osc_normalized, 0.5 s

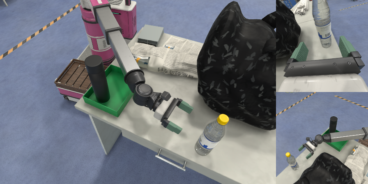R 818 832 127, 26 96 -14, 97 -26 0, 94. Camera 1193 777 720, -59 -20 -78, -30 95 -1

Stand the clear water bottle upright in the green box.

[0.065, 0.112, -0.012, 0.006, -0.011, 0.013, -1.00]
